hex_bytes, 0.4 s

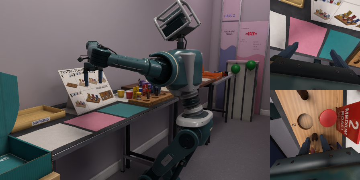R 171 359 1787, 0 100 -1, -82 0 58, 34. L -240 220 1349, 0 100 0, 51 0 86, 110. Base. Camera 1263, 0 19 98, 100 0 0

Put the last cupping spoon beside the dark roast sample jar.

8038017CA800800800B17800800800800800800000800800800
